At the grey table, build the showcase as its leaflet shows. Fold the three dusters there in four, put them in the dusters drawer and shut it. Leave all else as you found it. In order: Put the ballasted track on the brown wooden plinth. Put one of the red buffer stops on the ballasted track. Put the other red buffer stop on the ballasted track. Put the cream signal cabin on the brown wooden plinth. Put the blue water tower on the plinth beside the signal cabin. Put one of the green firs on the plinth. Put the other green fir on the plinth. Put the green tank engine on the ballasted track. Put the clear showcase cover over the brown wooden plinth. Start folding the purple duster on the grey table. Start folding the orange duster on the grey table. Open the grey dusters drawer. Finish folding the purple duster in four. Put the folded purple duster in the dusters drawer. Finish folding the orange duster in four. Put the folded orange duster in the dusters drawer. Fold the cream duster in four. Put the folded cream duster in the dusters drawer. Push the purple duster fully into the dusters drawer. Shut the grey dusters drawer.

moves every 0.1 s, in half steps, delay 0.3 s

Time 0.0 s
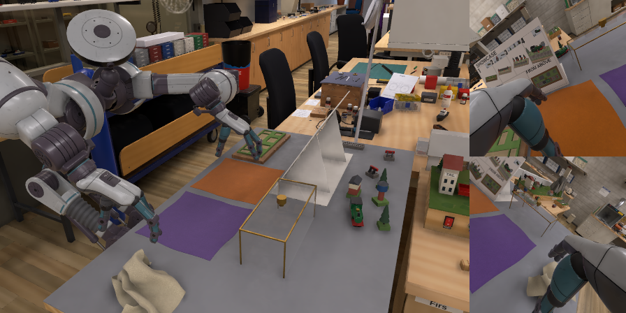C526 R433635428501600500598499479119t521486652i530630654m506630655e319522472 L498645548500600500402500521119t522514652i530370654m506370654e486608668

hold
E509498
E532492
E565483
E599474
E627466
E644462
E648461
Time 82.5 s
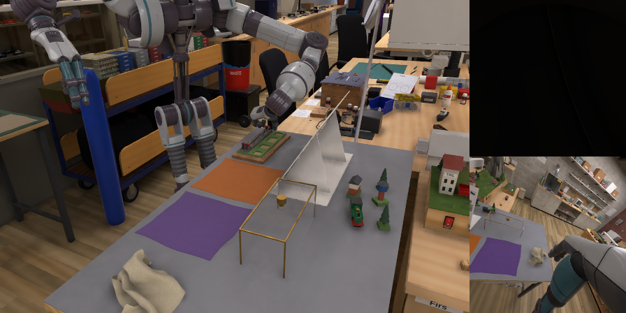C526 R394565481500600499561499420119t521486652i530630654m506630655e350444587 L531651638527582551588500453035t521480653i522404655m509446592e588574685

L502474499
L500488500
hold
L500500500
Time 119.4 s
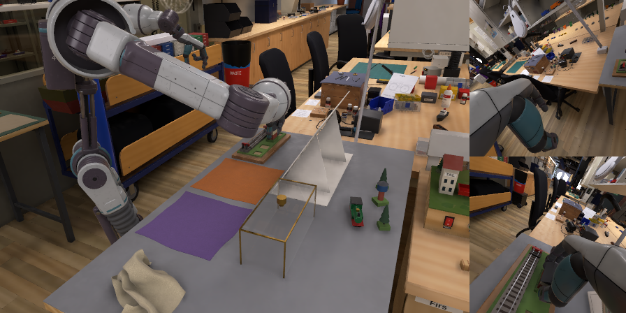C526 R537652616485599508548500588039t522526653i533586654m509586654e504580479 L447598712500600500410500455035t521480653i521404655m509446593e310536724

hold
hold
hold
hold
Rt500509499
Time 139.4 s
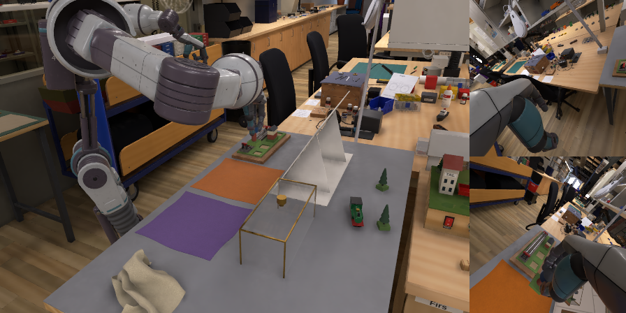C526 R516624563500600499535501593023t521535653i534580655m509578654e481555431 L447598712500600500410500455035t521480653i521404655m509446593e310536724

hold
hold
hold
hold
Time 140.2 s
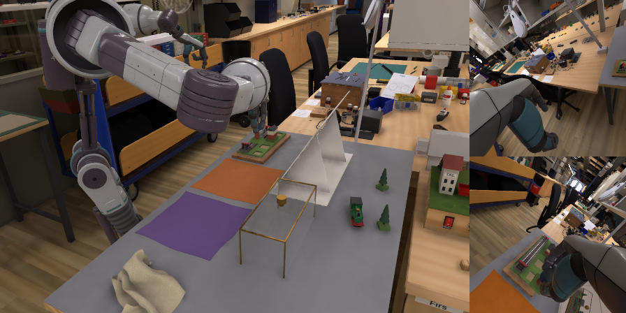C526 R519627574501600500533500594023t521535653i534580655m509578654e486560439 L447598712500600500410500456035t521480653i521404655m509446593e310536724

R523540570500494500500
R520544558500494500500
R513544541500494498500e519524544
R510534529
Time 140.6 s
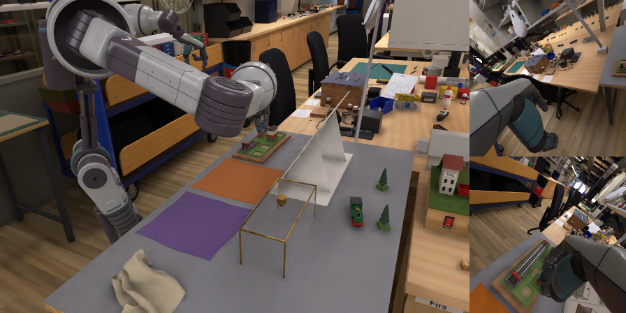C526 R524632589500600499529501596023t521535653i534580655m509578654e496570455 L447598712499600500410500455035t521480653i521404655m509446593e310536724

R507520515
hold
hold
hold
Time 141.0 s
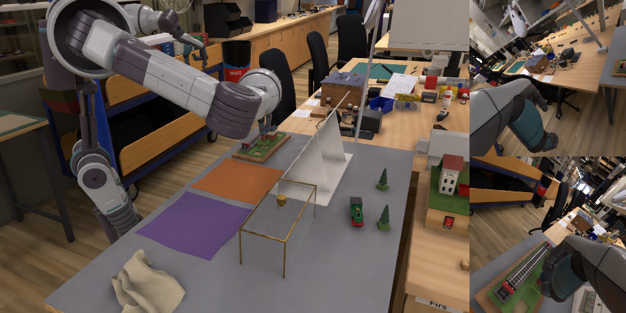C526 R527641598500600499526501597023t521535653i534580655m509578654e498574462 L447598712500600500410500455035t521480653i521404655m509446593e310536724

hold
hold
R500504500
R502506500500502500500
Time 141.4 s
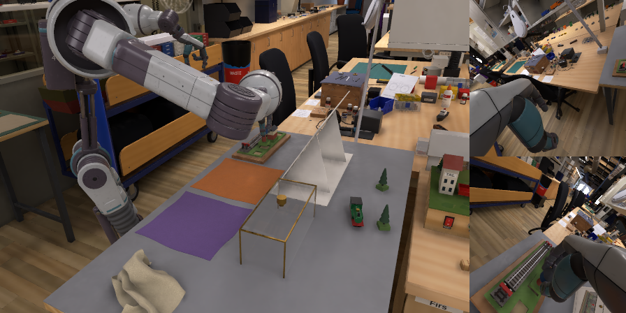C526 R527641598501600500526500597023t521535653i534580655m509578654e498574462 L447598712500600500410500455035t521480653i521404655m509446593e310536724

R502508500500504500500
R502508502500504500500
R502508502500504500500
R504508500500504500500
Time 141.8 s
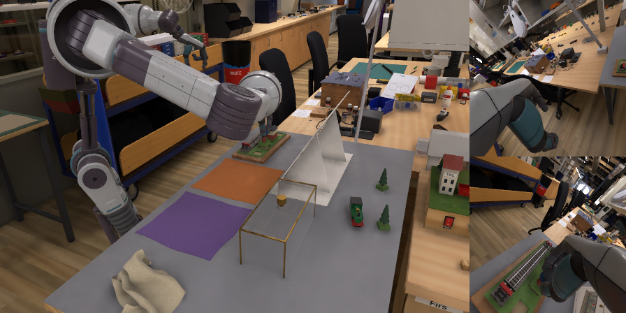C526 R527642598501600499526500596023t521535653i534580655m509578654e498575462 L447598712500600500410500455035t521480653i521404655m509446593e310536724

hold
hold
hold
hold
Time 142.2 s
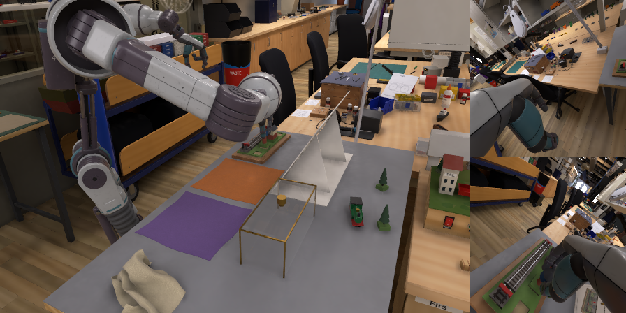C526 R527643598500600499529500596023t521535653i534580655m509578654e498575462 L447598712500600500410500455035t521480653i521404655m509446593e310536724

hold
R500502500
R500504500
hold
R500502500
R500502500
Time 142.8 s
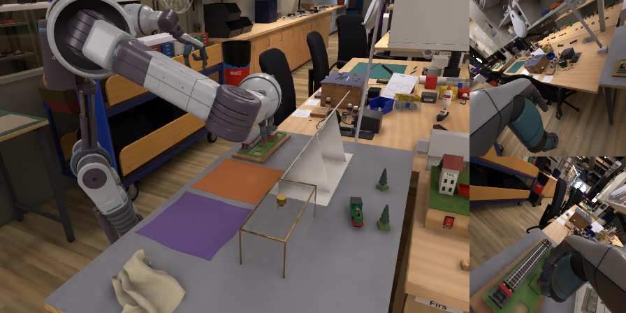C526 R527644598500600499529500596023t521535653i534580655m509578654e498576462 L447598712500600500410500455035t521480653i521404655m509446593e310536724

hold
R500502500
R500504500
hold
hold
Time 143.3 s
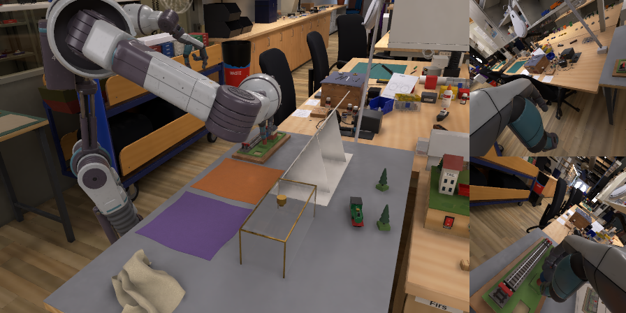C526 R527644598500600499529500596023t521535653i534580655m509578654e498576462 L447598712500600500410500455035t521480653i521404655m509446593e310536724

R500502500
R500504500
hold
R500500500
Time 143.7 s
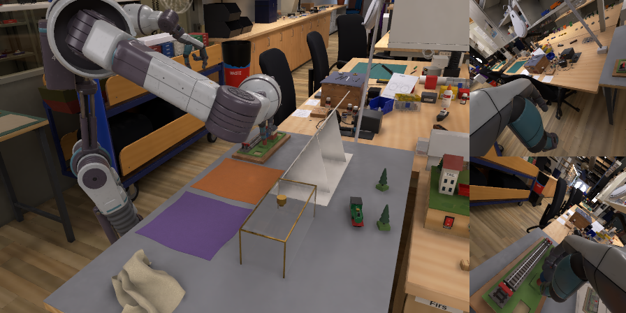C526 R527645598500600500529500596023t521535653i534580655m509578654e498576462 L447598712500600500410500455035t521480653i521404655m509446593e310536724

hold
hold
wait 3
Rt501504499i499497499m500499500
Rt500501500i500499500m500499500
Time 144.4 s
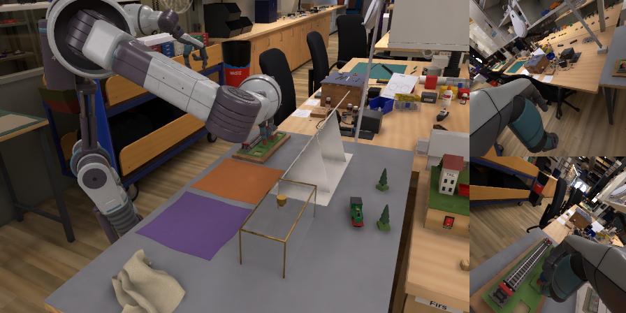C526 R527645598500600499529500596024t521535653i534580655m509578654e498576462 L447598712500600500410500455035t521480653i521404655m509446593e310536724

Rt500499500i500501500m500501500
hold
Rt500499500i500501500m500502500
Rt500499500i500501500m500502500
Rt500497500i500503500m500503500
Rt500498500
Rt500499500m500502500
Rm500502500
Rt500499500i500501500m500503500
R500498500t500497500i500503500m500504500
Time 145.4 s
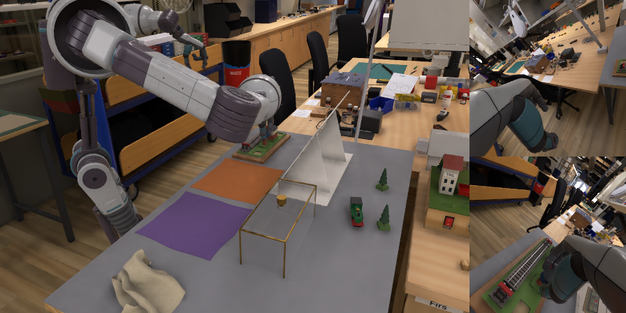C526 R527645598500600499529500596031t521531653i534584655m509582654e498576462 L447598712500600500410500455035t521480653i521404655m509446593e310536724

Rt500498500i500502500m500502500
R500494500t500496500i500504500m500505500
R500490500
R500480500
R500472500
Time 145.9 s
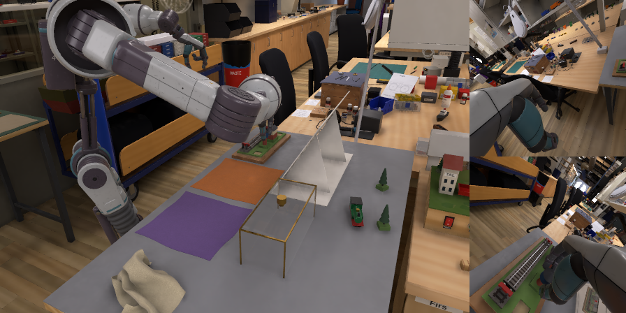C526 R527645598500600499529500596036t521529653i534587655m509586654e498576462 L447598712500600500410500455035t521480653i521404655m509446593e310536724

R500462500
R500458500
R500458500
R500468500
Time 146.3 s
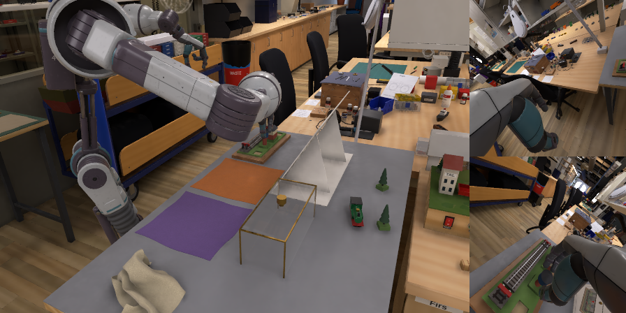C526 R527639598500600500529500596042t521527653i534589655m509590654e498574461 L447598712500600500410500455035t521480653i521404655m509446593e310536724

R500482500
hold
hold
hold
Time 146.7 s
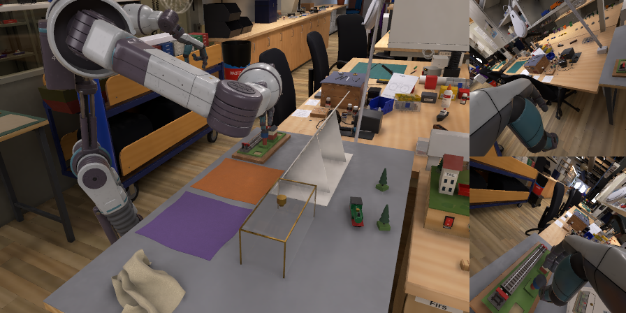C526 R527632598500600500529500596042t521527653i534589655m509590654e499572461 L447598712500600500410500455035t521480653i521404655m509446593e310536724

R500500502e506482500
Re512464501
R500500500e516454501
Re514456501
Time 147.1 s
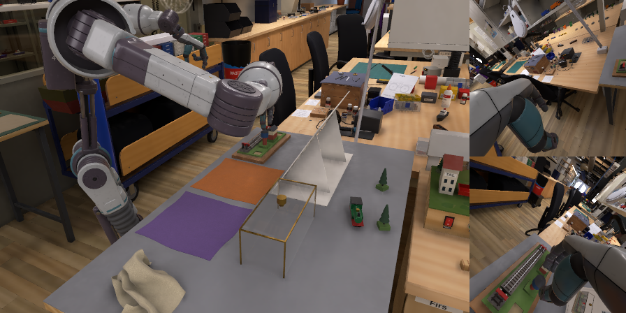C526 R527632598500600500529500596042t521527653i534589655m509590654e499571461 L447598712500600500410500455035t521480653i521404655m509446593e310536724

Re514456501
Re514454503
Re514454505
Re512454505
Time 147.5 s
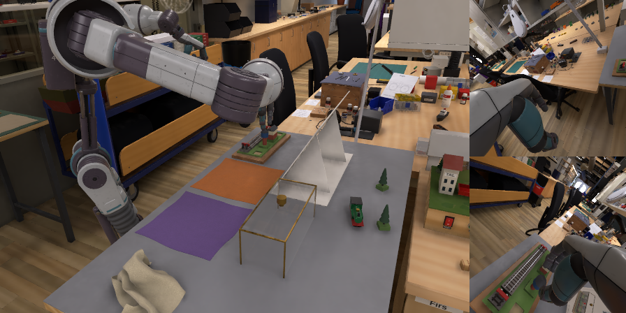C526 R527632598501600500529500596042t521527653i534589655m509590654e502561461 L447598712500600500410500455035t521480653i521404655m509446593e310536724

Re512454507
Re511456509
Re511456509
Re511454511
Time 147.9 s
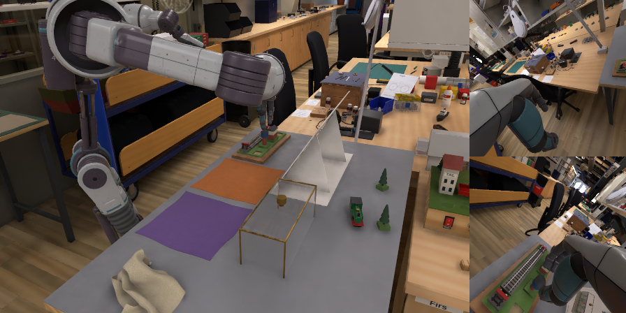C526 R527632598501600500529500596042t521527653i534589655m509590654e505552463 L447598712500600500410500455035t521480653i521404655m509446593e310536724

Re511454511
R500500498e511454513
Re509452515
Re509452517
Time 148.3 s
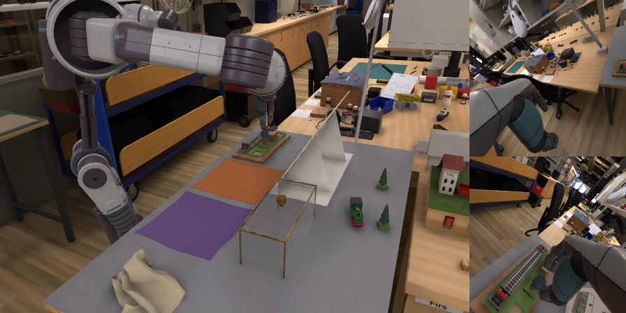C526 R527632598501600500529500596042t521527653i534589655m509590654e507543465 L447598712500600500410500455035t521480653i521404655m509446593e310536724

Re509452519
Re507460517
hold
hold
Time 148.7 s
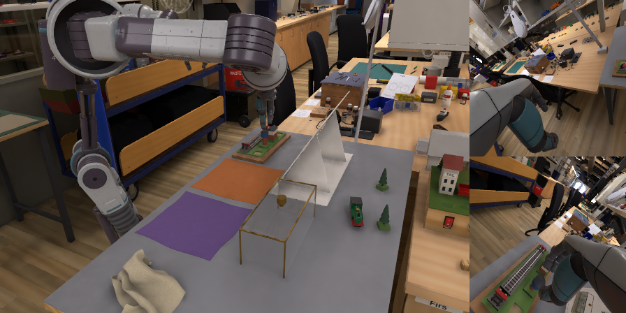C526 R527633598500600500529500596042t521527653i534589655m509590654e509533468 L447598712499600500410500455035t521480653i521404655m509446593e310536724

hold
hold
hold
R495496484500502500500t501501500i500499500m500499500
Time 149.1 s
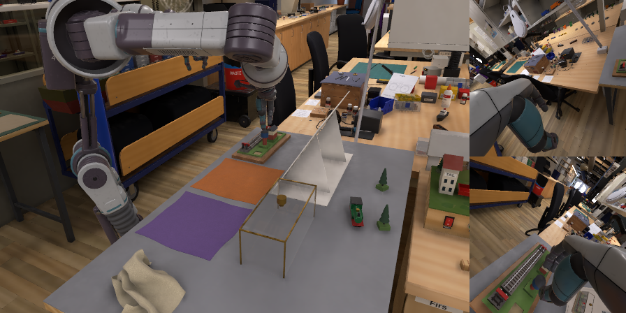C526 R527632598500600500529500596042t521527653i534589655m509590654e509531469 L447598712500600500410500455035t521480653i521404655m509446593e310536724

R491494465500504500500t501500500
R484490445500504500500
R479486430500506500500i500501500
R474484420500506502500i500501500e456494422
R472482416500506502500t500499500m500501500e448494416
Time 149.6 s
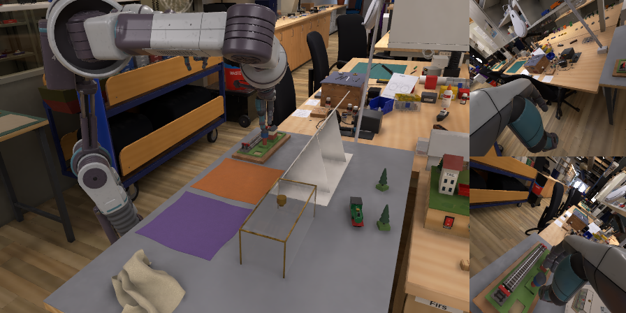C526 R526631592501600500531500595041t522527653i534588655m509589654e506531463 L447598712500600500410500455035t521480653i521404655m509446593e310536724

R473482414500508500500e439502411
R473484412500508500500e433506413
R475482412500508502500
R475484412500506502500t500499500i500501500
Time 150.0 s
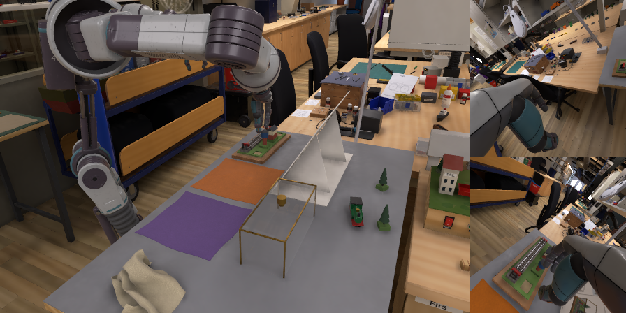C526 R521628577500600500535500594042t522527653i534589655m509589654e495531445 L447598712500600500410500455035t521480653i521404655m509446593e310536724

R473482414500506502500
R473482414498506500500m500501500
R475484414498508502500
R481484412500508502500
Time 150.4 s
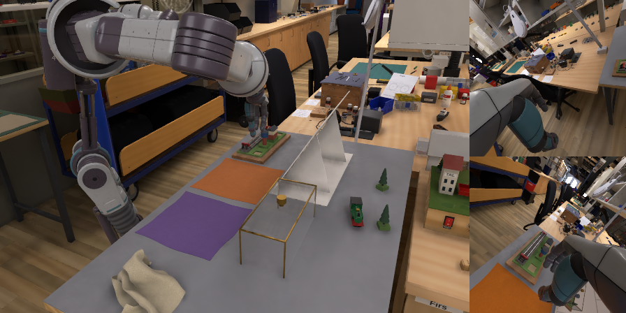C526 R515624556500600501540499592043t521526653i534590655m509590654e479533427 L447598712500600500410500456035t521480653i521404655m509446593e310536724

R489486413500506502500
R501488412500504500500
R513490411498504500500
R521492409498504500500e418524466
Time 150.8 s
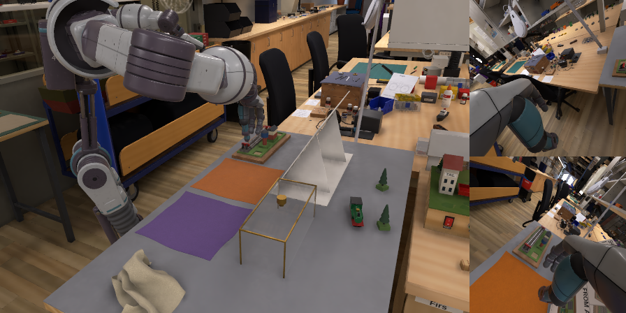C526 R511621538500600501545499589044t521526653i534590655m509591654e458538412 L447598712500600500410500456035t521480653i521404655m509446593e310536724

R525494412498504502500e426526472
R527492412500504502500e430526477
R525496410500504502500
R525490412500504500500
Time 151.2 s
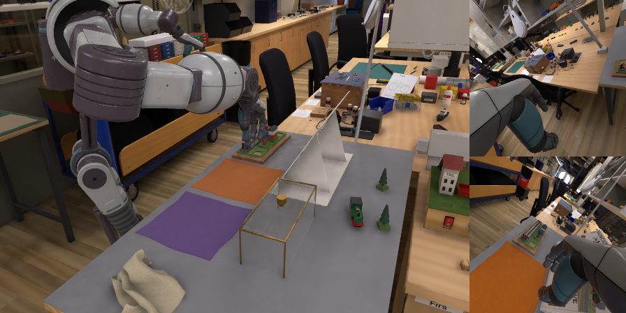C526 R513619522501600500547499588044t521526653i534590655m509591654e440543404 L447598712500600500410500455035t521480653i521404655m509446593e310536724

R523494410498504500500
R525494410498504500500e451516490
R527492412498504500500e456520493
R529492414500504500500e464516495
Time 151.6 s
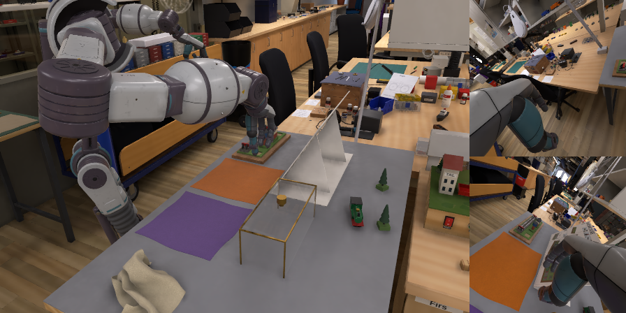C526 R519617501500600501550500587044t521526653i534590655m509591654e427546401 L447598712500600500410500455035t521480653i521404655m509446593e310536724

R538494423500504500500e482506497
R549498432498506500500e504500500
R568496447e530494504
R579500458498504500500e551492510
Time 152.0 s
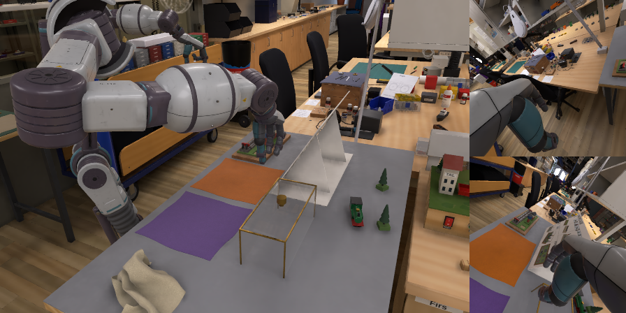C526 R524616485500600501552499586044t521526653i534590655m509591654e420549399 L447598712500600500410500455035t521480653i521404655m509446593e310536724

R587502467498504500500
R589500467498506500500
R587500467498506500500
R587500467
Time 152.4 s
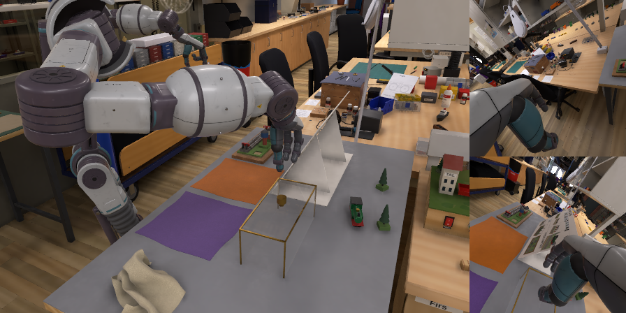C526 R540615474500600501555500584044t521526653i534590655m509591654e429548401 L447598712500600500410500455035t521480653i521404655m509446593e310536724

R587500467500504498500
R587500467500506498500
R586502475498506500500
R583506484498504500500
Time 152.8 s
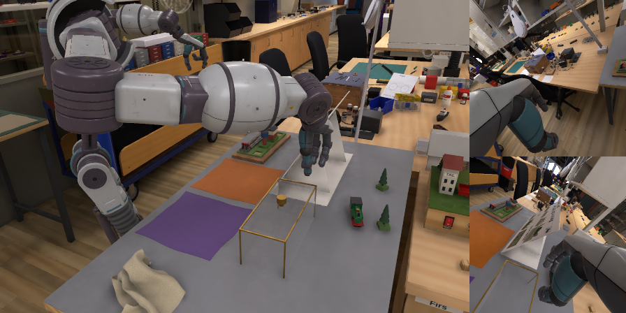C526 R558616467499600501557500582044t521526653i534590655m509591654e443543405 L447598712500600500410500455035t521480653i521404655m509446593e310536724

R580512506498506498500
R576518524498508498500
R573520544498508498500
R570524554498508500500
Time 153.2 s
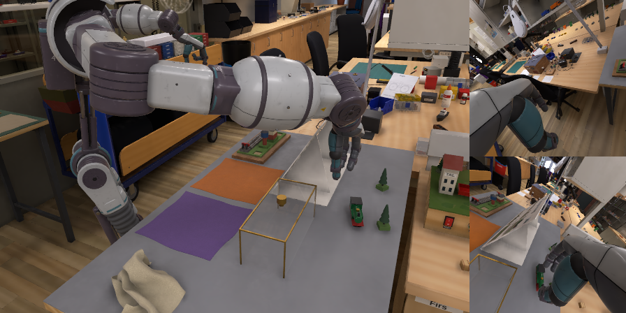C526 R573616463499600501560500580044t521526653i534590655m509591654e457538412 L447598712500600500410500455035t521480653i521404655m509446593e310536724

R570526558500508498500
R570528558500510498500
R570528556500510498500
R570526558498508498500e571494566
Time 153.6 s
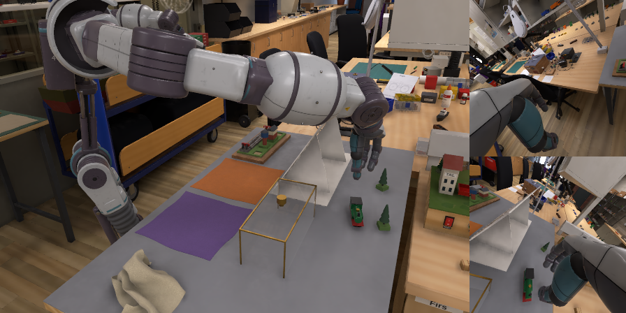C526 R590621474499600501565500576044t521526653i534590655m509591654e473534422 L447598712500600500410500455035t521480653i521404655m509446593e310536724

R566526559498508498500e567496567
R560524561e559502565
R535516541500504498500
hold
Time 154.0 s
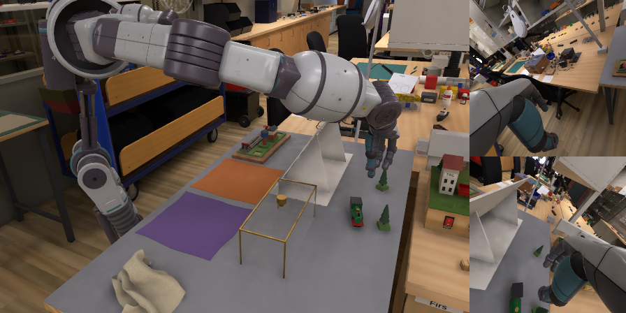C526 R605627485499600500569500572044t521526653i534590655m509591654e488533436 L447598712499600500410500455035t521480653i521404655m509446593e310536724

hold
hold
hold
R502502502
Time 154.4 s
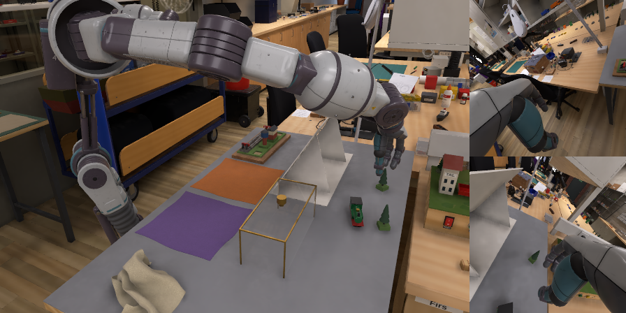C526 R609629491500600500570500571044t521526653i534590655m509591654e492534441 L447598712500600500410500456035t521480653i521404655m509446593e310536724

R513508519
R527518546500502500500
R537528571i500499500m500499500
R542532579500504500500
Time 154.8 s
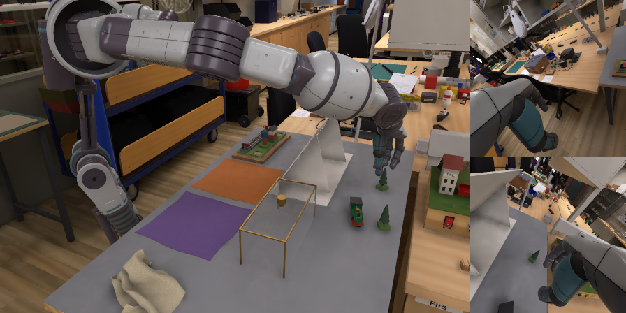C526 R609629490500600500570500571044t521526653i534590655m509591654e493534441 L447598712500600500410500455035t521480653i521404655m509446593e310536724

R540530579t500501500e545512572
R536528573
R529522562498502498500
R521522546
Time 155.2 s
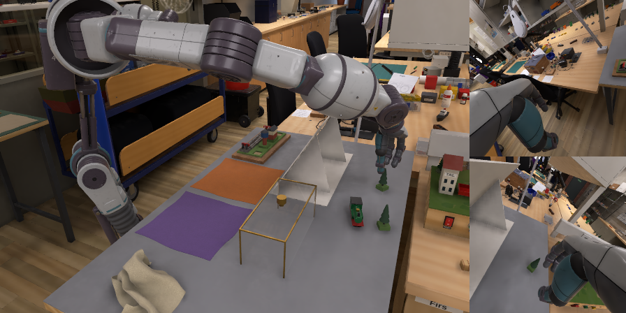C526 R617634504499600501572500570043t521526653i534590655m509590654e502538455 L447598712500600500410500455035t521480653i521404655m509446593e310536724

R514512529
R507504513
hold
R500500500
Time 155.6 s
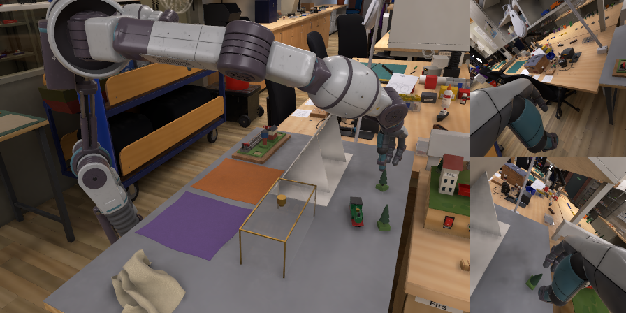C526 R622639516500600500573500569042t522527653i534589655m509590654e507540465 L447598712500600500410500455035t521480653i521404655m509446593e310536724

hold
R500504502m500499500
R500510502
R498516502t500501500i500499500
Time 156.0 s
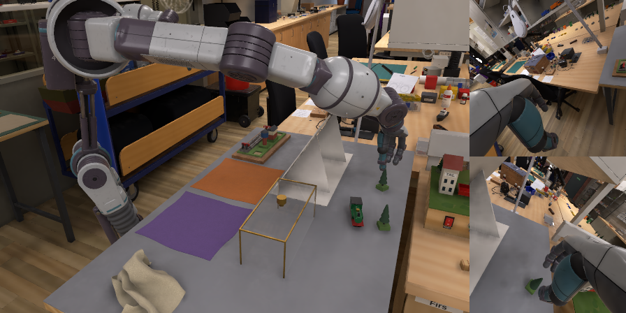C526 R623639517500600500573500569042t522527653i534589655m509590654e508541465 L447598712500600500410500455035t521480653i521404655m509446593e310536724

R498522502
R498528502i500498500
R498532500t500501500i500499500m500499500
R500534500i500499500m500501500
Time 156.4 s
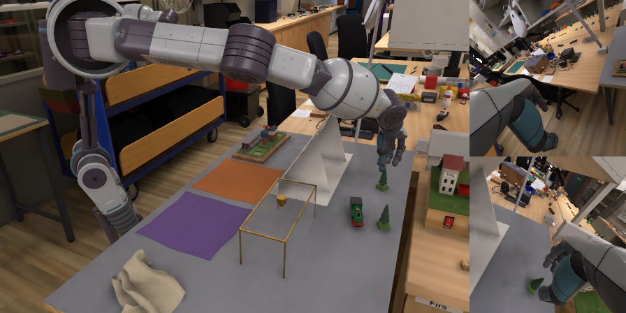C526 R622642517500600500573500569041t522527653i534589655m509589654e508542466 L447598712500600500410500455035t521480653i521404655m509446593e310536724

R500532502t500504499i499497499m500499500e503516512
R498534502t500501500i500499500e503516512
R500528500t500502500i500499500m500499500e503516510
R500528500t500504500i500498500m500498500
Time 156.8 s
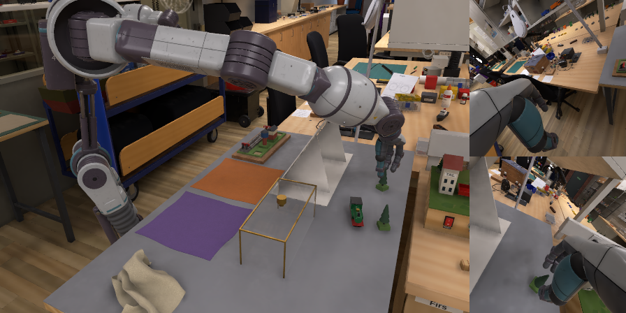C526 R622648518500600500573500569040t522528653i534588655m509589654e508547468 L447598712500600500410500455035t521480653i521404655m509446593e310536724

R500522500t500499500i500499500m500501500
R500512500t500499500i500501500m500499500
Ri500501500
hold
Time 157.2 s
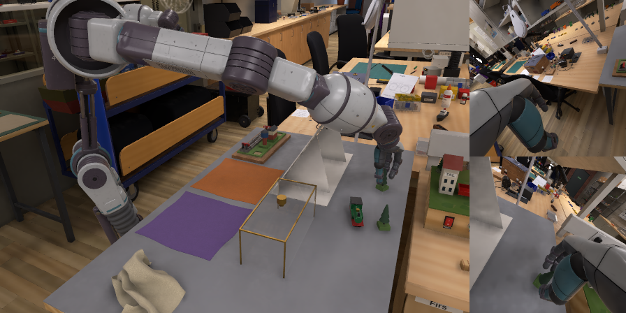C526 R622654518500600500573500569034t522531653i534585655m509587654e509550470 L447598712500600500410500455035t521480653i521404655m509446593e310536724

hold
Rt500503500i500496500m500498500
Rt500505500i500495500m500496500
Rm500496500
Rt499500500i500499500m500501500
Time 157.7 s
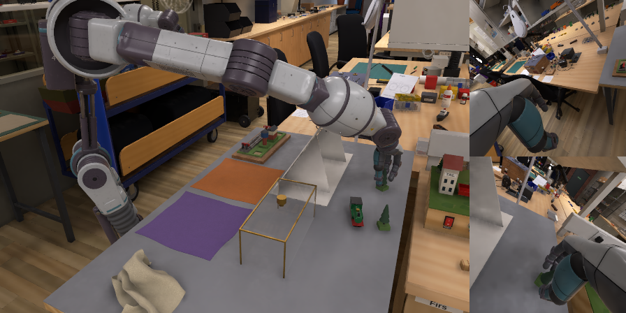C526 R622655518500600500573500569035t522530653i534585655m509586654e509550470 L447598712500600500410500455035t521480653i521404655m509446593e310536724

Rt500503500i500498500m500499500
Rt499500500i500499500
Rt500504500i500496500m500496500
Rt500504500i500495500m500496500
Rt500504500i500495500m500496500
